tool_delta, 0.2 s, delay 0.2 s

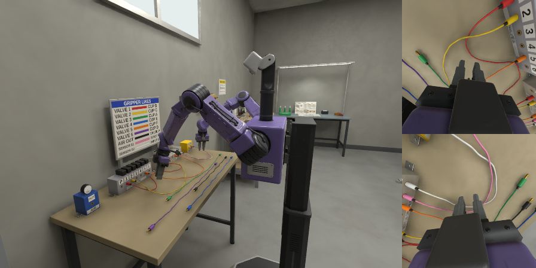R -6 443 1464, -7 96 26, 97 0 25, 21. L -235 442 978, -25 97 -1, -43 -10 90, 21. Base. Camera 521, 0 22 98, 100 2 0

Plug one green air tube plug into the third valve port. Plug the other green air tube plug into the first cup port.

R504571502489499538500 L492442494515505465500 B500500500
